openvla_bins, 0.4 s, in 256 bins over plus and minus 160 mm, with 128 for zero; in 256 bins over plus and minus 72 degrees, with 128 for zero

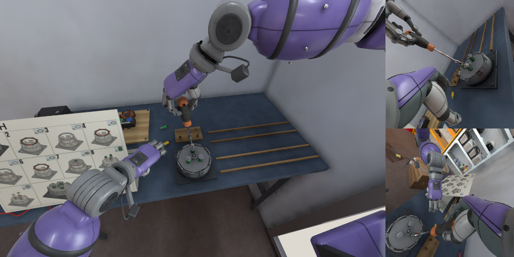R -24 -58 408, 6 43 90, -97 23 -5, 23, tips 16 28 124, 23 64 125, 6 69 125, -10 43 55. L -135 117 497, -8 31 95, -58 76 -30, 70, tips 15 -4 125, 21 -89 125, 4 -89 125, -12 -90 122. Base. Camera 539, 0 -68 -74

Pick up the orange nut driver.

136 129 127 135 164 176 22 127 127 129 128 128 129 128 129 128 128 128 128 128 128 128 128 128 128 186 128 128 128 128 128 128 128 128 128 128 128 128 128 128 128
